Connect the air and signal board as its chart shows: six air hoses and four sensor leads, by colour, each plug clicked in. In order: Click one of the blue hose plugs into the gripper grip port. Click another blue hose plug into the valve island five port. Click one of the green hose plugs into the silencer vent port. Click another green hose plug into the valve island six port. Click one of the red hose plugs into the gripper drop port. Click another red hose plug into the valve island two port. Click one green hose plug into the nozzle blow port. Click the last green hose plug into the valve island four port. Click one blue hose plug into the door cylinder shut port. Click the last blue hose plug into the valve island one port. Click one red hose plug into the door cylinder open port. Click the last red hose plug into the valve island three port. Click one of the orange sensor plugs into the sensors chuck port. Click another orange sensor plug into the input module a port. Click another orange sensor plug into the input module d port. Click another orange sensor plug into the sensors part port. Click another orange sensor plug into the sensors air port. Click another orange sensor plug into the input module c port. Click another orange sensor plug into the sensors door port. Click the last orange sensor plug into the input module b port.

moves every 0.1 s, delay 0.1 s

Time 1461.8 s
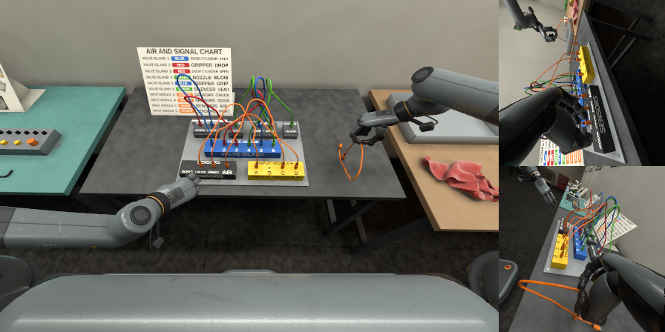C557 R594632360491598482411500546000t518537608i524551609m506545563r486542556e614548283 L445646326472573562411505454025t517474623i525433625m506433625r486432621e373551267 E500557

R495452499497508502500e506476485
R496452499498508502500e505477485
R496452498498509502500
R496452498498510502500
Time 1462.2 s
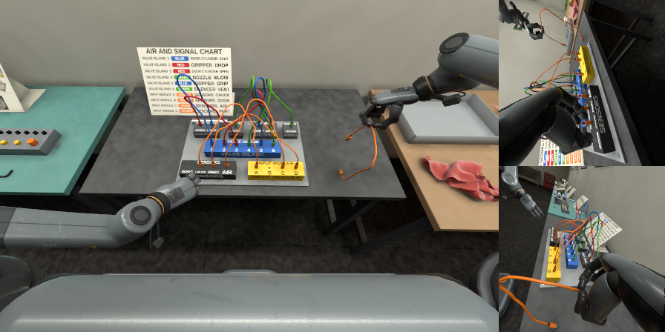C557 R592610359486597480417500556000t518537608i524551609m506545563r486542556e617538276 L445646326472573562411505454025t517474623i525433625m506433625r486432621e373551267 E500557

R497452498498510502500
R497452499498509502500
R496452499497509502500
R496451499498510502500
